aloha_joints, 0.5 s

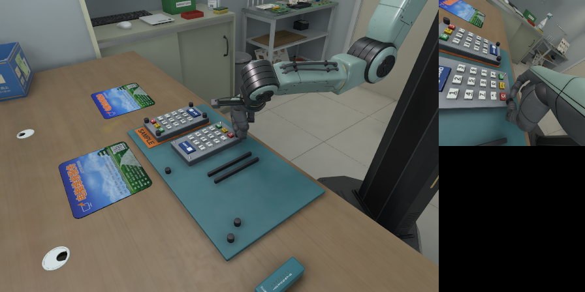R joints -21 14 86 -37 -110 101, 547 45 39, 1 0 -100, 0 -100 0, 0, tips 20 42 129, 27 69 131, 8 53 76, -14 52 68. Torso joints 670. Base. Camera 656 705 522, -6 -78 -62, -100 9 -2
[-0.360, 0.243, 1.495, -0.645, -1.916, 1.769, 0.00, 0.020, 0.042, 0.129, 0.027, 0.069, 0.131, 0.008, 0.053, 0.076, -0.014, 0.052, 0.068, 0.670, 0.000, 0.000, 0.000]

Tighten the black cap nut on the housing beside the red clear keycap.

[-0.361, 0.215, 1.532, -0.655, -1.864, 1.662, 0.00, 0.021, 0.043, 0.128, 0.027, 0.067, 0.130, 0.008, 0.053, 0.076, -0.014, 0.051, 0.068, 0.669, 0.000, 0.000, 0.000]
